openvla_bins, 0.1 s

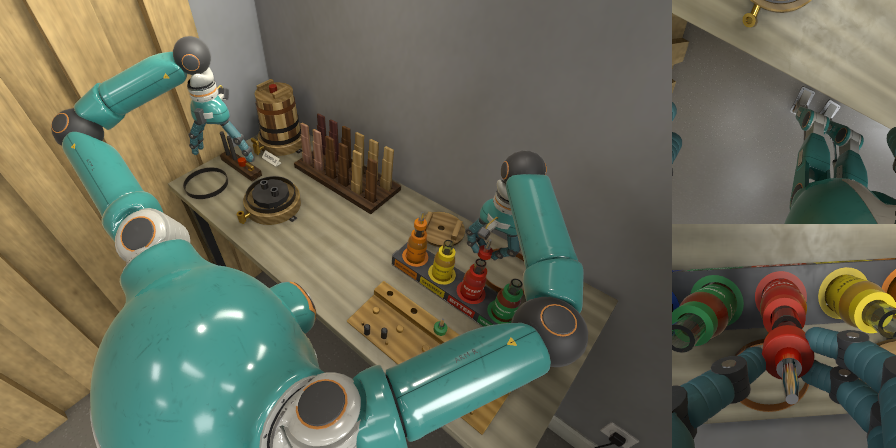R 344 59 878, 2 66 75, -72 -51 47, 20, tips 0 -18 144, 12 21 146, -12 17 146. L -279 -179 954, 5 69 72, 94 20 -26, 126, tips 0 75 145, 12 -74 147, -12 -74 147. Base. Camera 1726, -5 -69 -72

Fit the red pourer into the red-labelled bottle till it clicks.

128 130 131 128 128 128 11 128 128 128 128 128 128 128 128 128 128 128 128 128 128 128 255 128 128 128 128 128 128 128 128 128 128 128 128
